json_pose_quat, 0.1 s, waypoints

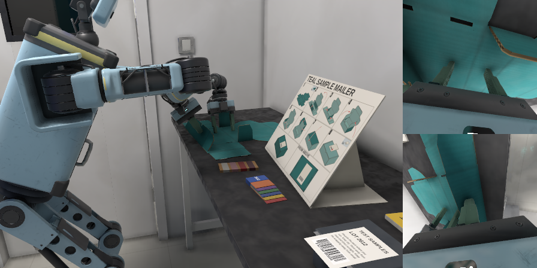R 488 52 879, 51 0 -86, -86 0 -51, 0. L 617 120 847, 0 -35 -94, 100 0 0, 69. Base. Camera 186 -1105 1235, 25 92 -30, 96 -27 -5
{"right": {"position": [0.488, 0.052, 0.879], "rotation": [0.185, -0.682, 0.683, -0.185], "gripper": 0.000}, "left": {"position": [0.617, 0.120, 0.847], "rotation": [0.128, 0.694, 0.697, -0.126], "gripper": 0.069}, "base": [0.000, 0.000, 0.000]}

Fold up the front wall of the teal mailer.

{"right": {"position": [0.434, 0.053, 0.887], "rotation": [0.092, -0.701, 0.701, -0.096]}, "left": {"position": [0.617, 0.119, 0.841], "rotation": [0.127, 0.698, 0.694, -0.123], "gripper": 0.070}}
